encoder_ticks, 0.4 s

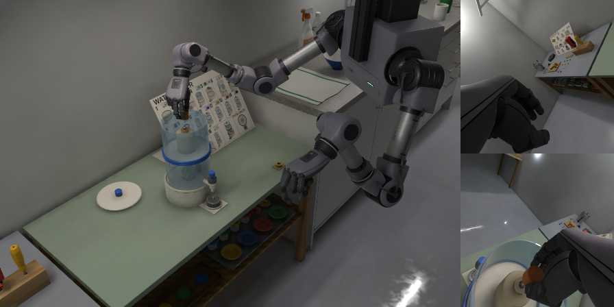R joints 48 14 76 44 -103 -43, 635 -288 374, -4 2 -100, 59 81 -1, 23, tips 15 27 124, 22 65 125, 5 64 124, -12 43 56, -28 40 51. L joints 17 15 133 0 -98 0, 495 360 437, 25 26 -93, -96 -1 -26, 24, tips 15 -27 124, 22 -67 126, 5 -66 125, -11 -40 66, -27 -38 59. Torso joints 561. Base. Camera 945 1213 1245, -25 -78 -57, -95 33 -3
2597,2208,2918,2546,873,1559,23,15,27,124,22,65,125,5,64,124,-12,43,56,-28,40,51,2240,2217,3561,2046,935,2046,24,15,-27,124,22,-67,126,5,-66,125,-11,-40,66,-27,-38,59,561,0,0,2048

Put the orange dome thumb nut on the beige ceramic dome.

2581,2203,2890,2539,911,1524,8,18,47,118,21,54,122,5,56,121,-12,43,56,-27,40,51,2241,2218,3561,2048,935,2047,25,15,-27,124,22,-67,126,5,-66,125,-11,-41,66,-27,-38,59,561,0,0,2048
